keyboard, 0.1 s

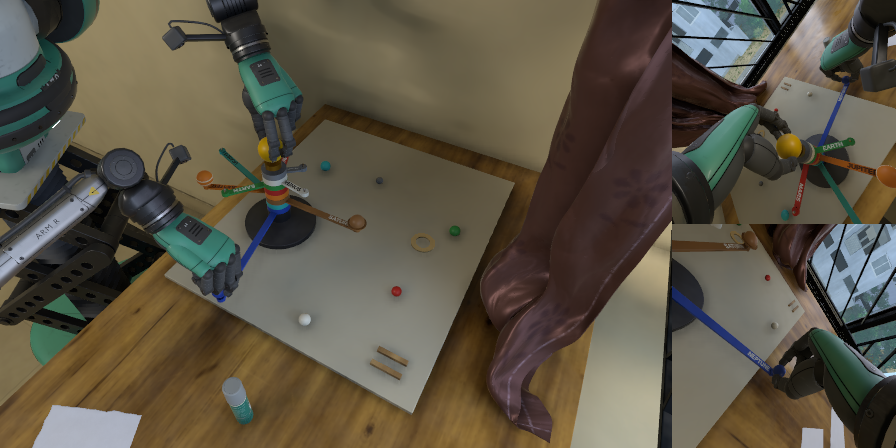R -179 556 378, -4 98 -17, 96 -1 -28, 8, tips 16 30 124, 15 61 126, 7 44 65, -10 42 57, -21 41 52. L -108 443 584, 0 100 0, -56 0 83, 34, tips 15 -21 124, 24 -70 125, 5 -70 124, -10 -43 56, -22 -42 51. Base. Camera 641, 0 74 68, 100 0 0

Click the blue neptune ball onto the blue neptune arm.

R> f1 x8 thumb -1 6 -2 index 1 -6 -2 L> x15 thumb 0 -1 0
